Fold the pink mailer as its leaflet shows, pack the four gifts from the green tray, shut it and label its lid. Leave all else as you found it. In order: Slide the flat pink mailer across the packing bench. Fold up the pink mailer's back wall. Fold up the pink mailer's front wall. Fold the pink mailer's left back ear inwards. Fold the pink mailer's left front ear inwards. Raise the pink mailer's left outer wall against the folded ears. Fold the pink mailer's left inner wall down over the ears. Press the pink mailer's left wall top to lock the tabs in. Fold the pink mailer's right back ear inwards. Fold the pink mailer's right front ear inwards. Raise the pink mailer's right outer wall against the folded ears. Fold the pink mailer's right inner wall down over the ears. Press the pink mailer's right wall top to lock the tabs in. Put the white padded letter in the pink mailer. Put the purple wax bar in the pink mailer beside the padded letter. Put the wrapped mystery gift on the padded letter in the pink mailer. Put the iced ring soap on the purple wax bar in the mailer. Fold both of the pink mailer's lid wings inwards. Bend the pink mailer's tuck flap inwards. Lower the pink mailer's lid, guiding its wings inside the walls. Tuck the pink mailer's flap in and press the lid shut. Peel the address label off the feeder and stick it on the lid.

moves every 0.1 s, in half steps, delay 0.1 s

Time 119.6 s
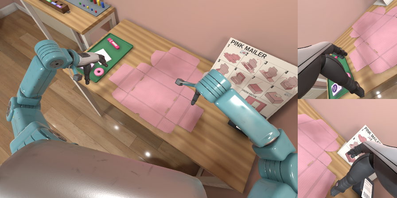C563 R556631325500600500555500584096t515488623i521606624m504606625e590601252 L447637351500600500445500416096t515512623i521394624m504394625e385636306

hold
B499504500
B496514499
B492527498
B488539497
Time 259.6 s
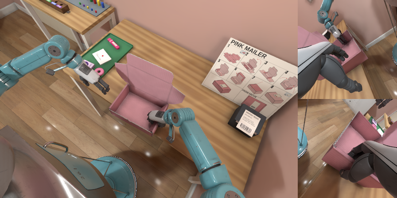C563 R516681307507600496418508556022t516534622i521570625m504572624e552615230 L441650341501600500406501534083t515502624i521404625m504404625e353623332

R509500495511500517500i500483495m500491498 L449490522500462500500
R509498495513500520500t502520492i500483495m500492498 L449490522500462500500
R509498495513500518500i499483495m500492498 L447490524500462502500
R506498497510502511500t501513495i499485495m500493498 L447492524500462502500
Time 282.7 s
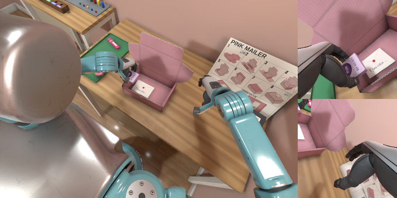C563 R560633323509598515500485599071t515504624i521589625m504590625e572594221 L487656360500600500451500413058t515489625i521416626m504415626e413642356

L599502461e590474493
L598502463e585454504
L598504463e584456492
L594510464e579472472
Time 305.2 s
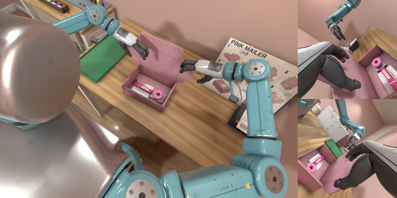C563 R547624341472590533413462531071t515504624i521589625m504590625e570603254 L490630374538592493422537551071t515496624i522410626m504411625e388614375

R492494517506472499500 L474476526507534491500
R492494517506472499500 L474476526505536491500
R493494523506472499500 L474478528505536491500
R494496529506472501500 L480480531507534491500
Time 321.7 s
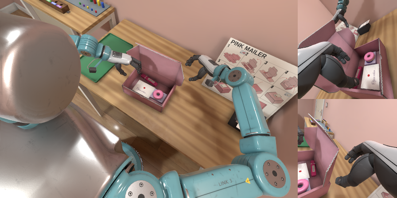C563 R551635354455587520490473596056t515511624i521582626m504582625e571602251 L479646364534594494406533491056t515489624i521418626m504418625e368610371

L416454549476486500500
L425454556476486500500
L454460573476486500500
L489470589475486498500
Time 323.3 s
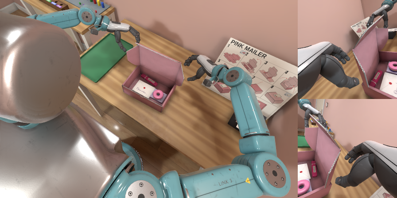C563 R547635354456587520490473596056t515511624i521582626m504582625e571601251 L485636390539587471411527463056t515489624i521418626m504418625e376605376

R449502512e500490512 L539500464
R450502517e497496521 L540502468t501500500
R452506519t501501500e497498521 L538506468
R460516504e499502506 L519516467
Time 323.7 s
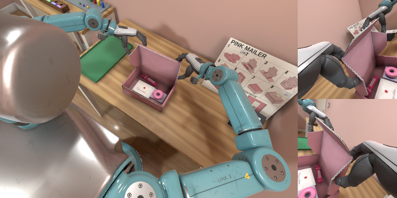C563 R536636358456587520490473596058t514509624i521582625m504582625e571600254 L493636383539587471411527463058t514490624i521417626m504418625e381606377

R469526482e502506486 L497528466
R476534471t501503500e502510475 L487534466t501498500
R479538471e502510475 L485536466
R482542472t502503500e501512480 L485540470
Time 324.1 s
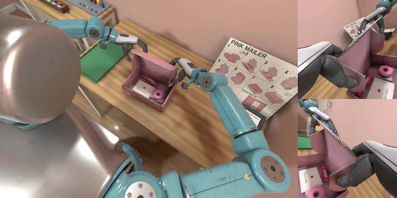C563 R531642353456587520490473596057t514510624i521583625m504582625e571601251 L492642376539587471411527463057t514490624i521417626m504418625e379608376

R484544476e499514482 L484544474t502498500
R487546480e498516486 L487546480
R489548483e497518490 L489548483t502497500
R492552489e495522495 L494552489i500502499
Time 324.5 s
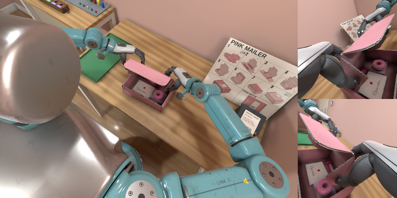C563 R528652348455587520490473596057t516511624i521583625m504582625e571605247 L489652371539587471411527463058t516490624i521416626m504418625e376612373

R495550493e496522499 L497550492t500497500
R497532496i499498500 L499532496i500503500
Rt500504500
L500504500
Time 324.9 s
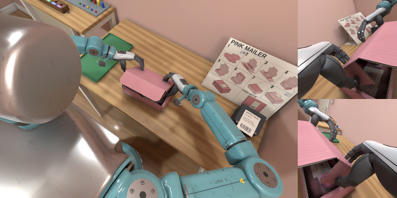C563 R527658347455587520490472596058t515510624i521583625m504583625e571608247 L488658370540587471411528463058t515490624i521417625m504416625e376615372

Lt501496500
Ri500497500 Li500503500m500502500
R500502502 Lt501496501
R512496498t501502501i500499500m501501500
R529486490i499500500 Li500503501m500502501
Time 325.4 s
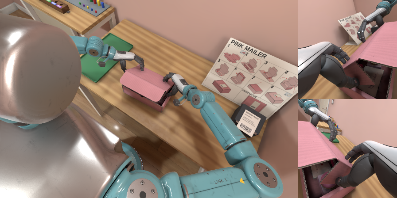C563 R528658347455587520489473596058t515510624i521583625m504583625e571608246 L488658370540587471411528463058t515490625i521417625m504417625e376615372

R541474474500500500500t502501500m500501500 Lt501498500m500501501
R538468456t501500500i500501500 Lt500496499i499504500m500502500
R520454446504500501500t500498499i501502500 Lt500494499i499505499
R492432449511500506500
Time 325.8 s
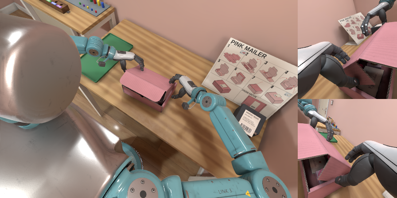C563 R535651339455587521490471595058t516511625i521584625m504584625e572605236 L488658370540587471412528463056t515489624i521418625m504417626e376615372

R471416452515500508500t499498500
R463412453515500508500
R450428473513500506500e499468468 Lt501498500i500503500
R426460507509500505500 Lt501499500i500502500m500501500
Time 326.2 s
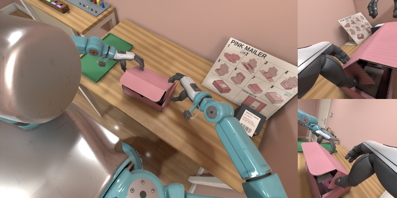C563 R527634330451582531492461592061t515509625i521585625m504584625e572598224 L488658370540587471411528463055t514488624i521418625m504417625e376615372

R408488532 Lt501500500i500501500
R401502545 Lt502500500m500500499
R404506549 L495500523498500502500t501500500i500501500m499500500
R410512548 L485492565498498502500t500499500i500501500m500501500
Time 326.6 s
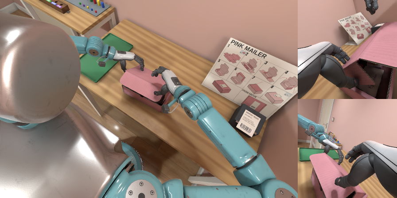C563 R507633338450581531492460591061t515509625i521585625m504584625e572603240 L488658371539587470411527463057t515490624i522418625m504417625e376614373

R435524538 L492494596495496505500t499500500i500499500m500499500
R469544521 L514506605491494505500t500502500i500497500m500498500
R493544507 L534518604489492508500t500502500m500498500
R502526502 L541524603489490508500
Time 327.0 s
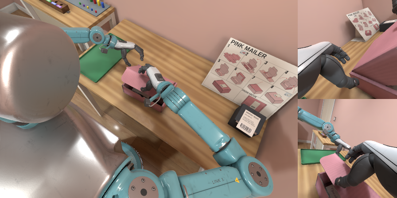C563 R498640343450581532492460591061t515509625i521585625m504584625e568613248 L489659392537587467412521458060t515490624i522416625m504416625e383613375

L554528575487488510500
Rt499500499 L573534528483486511500e598506504
L589534487483486511500e597500500
L593534462486488512500
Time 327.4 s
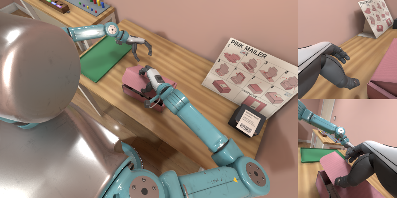C563 R498641343450581532492459591060t516509624i521585625m504584625e568614248 L504666400534585459415509448060t515491624i522415625m504416625e404615376

L591530448489490510500
L590522440
L588518437
L588518437
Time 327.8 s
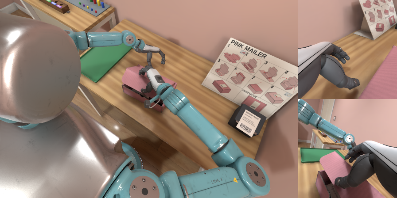C563 R498641343450581532492459591061t516509624i521585625m504584625e568614248 L521671390532584456417503445060t515491624i522415625m504416625e417616373

Rt498501501 L569514449
L535506475
hold
hold
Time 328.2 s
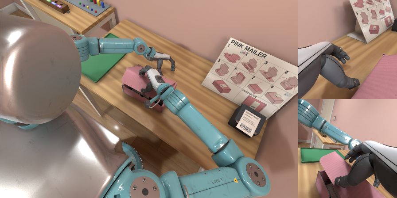C563 R498640343450581532492459591060t516509625i521585625m504584625e568614248 L532673381532584456417503445060t515491624i522415625m504416625e429617368

hold
R502514502t498501500 L497500492e493492507
R503528506502500500500 L492500485
R505534505510498501500 L492500489
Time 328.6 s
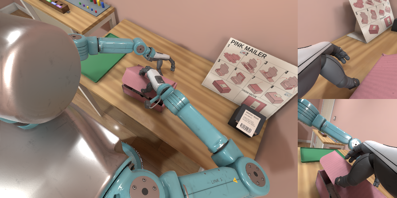C563 R498643343450581532492459591060t516510625i521585625m504584625e568615248 L531673380532584457417503444060t515491624i522415625m504416625e428616369

R505532505518498501500t497500499
R509528509525498502500 Lt501502500
R512526512525496502500t499502500i500498500m500499500 L500502498
R513526516516498500500t500507500i500495500m500498500
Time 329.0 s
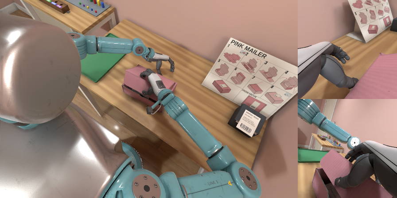C563 R500649345448574542491446584061t516508624i521585625m504584625e565621244 L531673380532584457417503445059t514489624i522415625m504416625e427616370

R513524518t499501500i499500500m500501500 Lt502503500
R508514515502500500500i500501500m500501500
Ri500502500 Lt502504500
Rt497500500 Lt502504500
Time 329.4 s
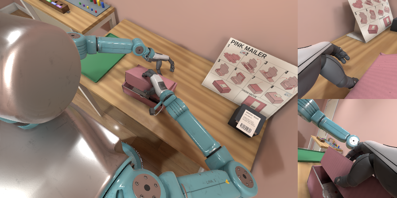C563 R501652348448573544491444582060t517509624i521584625m504584625e565622245 L531673380532584456417503445059t514489624i522415625m504416625e427616370

Rt496500500
Lt502505500
R501504504494502499500t495501500
R501510506482506499500t495501500 Lt503505500
R501514506471510498500 Lt503505500
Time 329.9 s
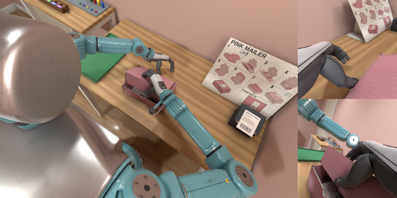C563 R501652348449575542492447584061t517509624i521585625m504584625e565622246 L531673380532584456417503445059t515490624i522415625m504416625e427616370

R499518504467510497500t495501500 Lt503505500
R498524500471508498500
R495532495482504499500i500499500 Lt502505500
R495530495490502499500
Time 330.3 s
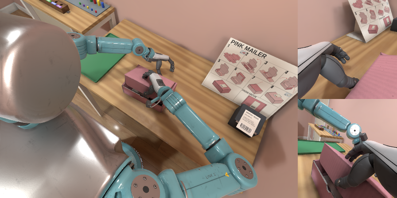C563 R501657348452583529497466594065t514506625i521585625m505587625e565620251 L531673380532584457417503445060t515490625i522415625m504416625e427616370

R497518496t498505500m499496500
R502508498494500499500t498503500i500502500m499499501 L499488510t501497500i500506500m500505500
R502504498492502499500 L497464535t500496500
R501504496492502499500t499501500i500505500m499501501 L491440548i500505500m500505500
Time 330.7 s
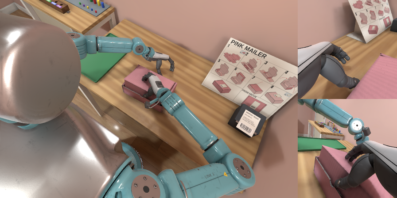C563 R500659347452584527498469595067t513505624i521586625m505589626e564621251 L531669383532584456417503445055t516489625i521420625m504419625e427615370

R499506496492500499500m499500500 L482428539t499496500i500505500m500505500
R499508494490500499500t500497500i500505500m499503500 L476420526t500496500i500505500m500505500
R499510492t501496500 L473418522t500496500i500505500m500505500e466454527
R499512490492502501500t502494500i500505500m498504500 L478436517t500496500i500505500m500505500
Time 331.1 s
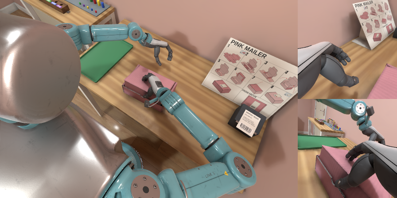C563 R500659346453585523498472596074t513504625i521591625m505593625e565620251 L526653389533584457417503444044t515484625i521425625m504425625e421607375

R497516490t502495500m498503500 L489470510t500496500i500504500m500505500
R497520490494500501500t501496500i500503500m498503500 L498494502t500495500i500504500m500505500
R499524492 Lt500495500i500504500m500505500
R499524494 Lt500495500i500504500m500505500
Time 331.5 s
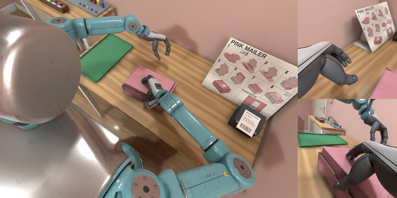C563 R500663344452585521498475597083t515498625i521595625m504598625e564622250 L524649390532584456417503444034t515479625i521430625m504431625e420605376

R499522496m499499500e498504500 Lt500495500i500504500m500505500
R500518498e498502502 Lt500494500i500504500m500505500
R500516500m499497500e498504502 Lt500494500i500504500m500505500
R500512498e498504500 Lt500494499i500504500m500505500
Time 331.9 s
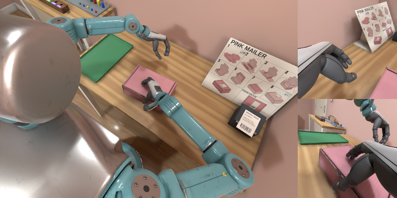C563 R500666343452585521498475597084t515498625i521595625m504599625e564623250 L524649390532584456417503445022t515473625i521435625m504437625e420605376

Rm500496501e498502500 Lt500494500i500504500m500505500
Lt500495500i500504500m500505500
R500504500m500495501 Lt500496500i500504500m500505500
Lt500495500i500505500m500505500
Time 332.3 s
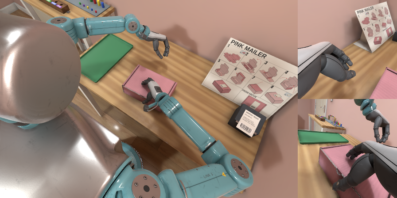C563 R500667343453585521499475597084t515498625i521595625m504598625e564623250 L524649390532584456417503445010t516467625i521440625m504444625e420605376

Rm500494500 Lt500495500i500505500m500505500
Lt500495500i500505500m500505500
R501498496t500502500i500497500m500495500 L498500500500502500500t500495500i500505500m500503500
R507464479498502498500t500508500i500492500m500492500 L491498495506510501500t499495500i500505500
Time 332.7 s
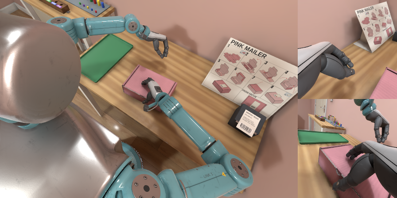C563 R500666343453585521499475597082t515498625i521595625m504596625e564623250 L524649390532584456417503445000t516461625i521446626m504449626e420605376

R521430463498504498500t500511500i500488500m500488500 L483496492512520500500t500497499i499502499m500501499
R545432451499510494500t500511500i500488500m500488500 L480494489514526500500t500493498i499505498m500502499
R571456445499516490500t500510500i500488500m500488500 L480498487514526502500t501489496i499507497m500503498
R587478445498518488500t500510500i500488500m500488500 L480498487514526502500t500496499i500503500m500501500
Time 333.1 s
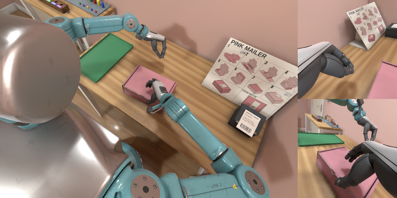C563 R509654334458588524505476597055t515511625i521580626m504582625e569614238 L520649388525588460409507460000t515458624i521448625m504450625e417605377

R593488446498520488500t500510500i500488500m500488500e510448416 L480496487514526502500i500503499
R593492446498522488500t500509500i500487500m500488500 L478496489514526502500i500503499
R593490446498522488500t500510500i500494500m500490500 L478496489514528502500
R593492446498522486500t500510500i500495500m500495500 L480496487514528502500
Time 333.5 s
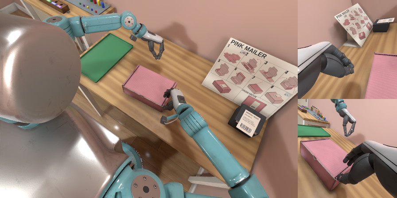C563 R530652322470591529518476595029t515522625i521566626m504567625e570604220 L515648386516593466403509480000t515458624i521448626m504450625e415604378

R593492446498522486500t500501500i500497500m500499500 L480496487514526502500
R593492446498522486500t501504499i500494499m500497500 L478496489514526502500
R595492448498522486500t500501500i500499500m499500500 L478498489514526500500
R595492448498522486500t500506499i500498499m500499499 L480498487514526500500
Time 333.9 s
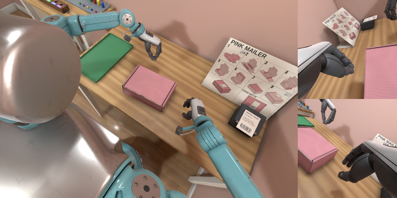C563 R551650311485594531531474592020t515528624i521561625m504564625e566593205 L511647384510596474400510500000t515458624i521448626m504450625e413604378

R593492448498522488500t500501500i500502500m500499500 L480498487514526502500e493488505
R593492448498522488500t500501500m500499500 L478496487514526502500
R593492448498522486500 L478496487514526502500
R593490446498522486500 L478496487514526502500
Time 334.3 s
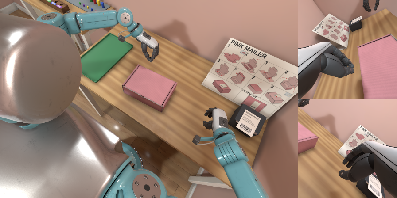C563 R571649300499595532542472586019t515529624i521563625m504563625e561585196 L506647381505599483402508520000t515458624i521448626m504450625e411602379

R593492446498524486500 L478496487514526502500
R593492448498522486500 L478496487514526502500
R594492450498522486500e485492482 L480498487514526502500
R593492448498522486500e488496486 L480498487514526502500
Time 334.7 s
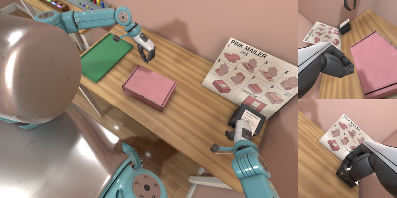C563 R592647289513595530553468579019t515530624i521563625m504563625e557581191 L501646379501600494408503539000t515458624i521448626m504450625e410601379

R588492451498522488500e490498487 L480498489512524502500
R556496467499514492500 L487498492508516501500
hold
hold
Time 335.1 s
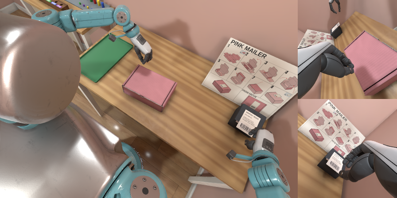C563 R605646282521594527559465573019t515530624i521563625m504563625e556581189 L498646377500600501413500550000t515458624i521448626m504450625e409600380

hold
L500500500
hold
R500502500500500498500
R502512500507502493500
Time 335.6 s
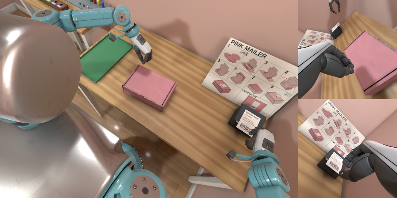C563 R605646282522594527559465573019t515530624i521563625m504563625e556581189 L498646377500600500413500550000t515458624i521448626m504450625e409600380

R502524498516502485500
R500528498522500483500
R498530498522498483500
R498532500522500483500
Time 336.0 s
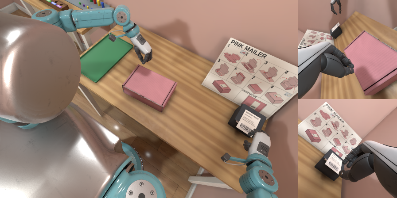C563 R605650282531587538555451568019t515530624i521563625m504563625e554588187 L498646377500600500413500550000t515458624i521448626m504450625e409600380

R498538500523500480500
R498540500525500478500
R498542500527498478500
R498542502529498476500
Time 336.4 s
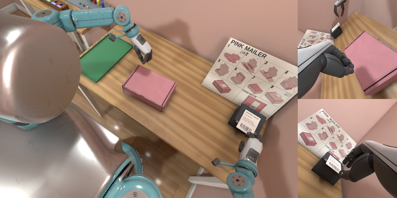C563 R606657283543574552547433557019t515530624i521563625m504563625e559592193 L498646377500600500413500550000t515458624i521448626m504450625e409600380

R503542508529500476500e560518602
R513542518529500478500e554540617
R521538531524500482500e536554604
R530524542516500485500e515552573
